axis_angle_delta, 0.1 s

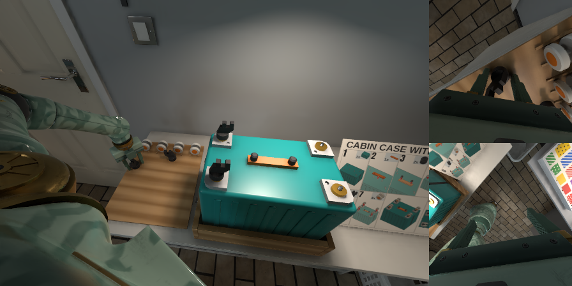R 415 -390 501, 0 0 -100, 0 -100 0, 110. L 299 613 23, 0 0 -100, 98 -20 0, 47. Base. Head 38 45. Camera 143 50 624, 56 43 -71, 61 -79 0

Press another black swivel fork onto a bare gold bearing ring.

right position: 0.0 0.0 0.0
left position: 0.0 0.0 0.1; gripper: 0.0
base: 0.0 0.0 0.0
